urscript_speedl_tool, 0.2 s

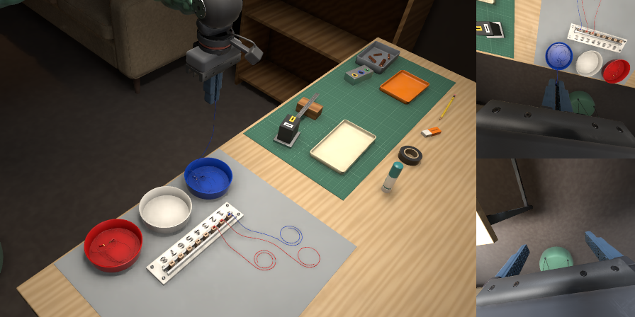R -503 668 183, 0 100 0, -60 0 -80, 110. L -5 558 724, 0 100 0, -66 0 -75, 5. Camera 819, 7 71 70, 100 -9 0

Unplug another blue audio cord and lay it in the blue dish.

speedl(in_tool([0.000, 0.000, 0.000, 0.00, 0.00, 0.00]), a=5) # right
rq_move(0) # right
speedl(in_tool([-0.005, 0.030, 0.157, 0.00, 0.00, 0.00]), a=5) # left
rq_move(255) # left
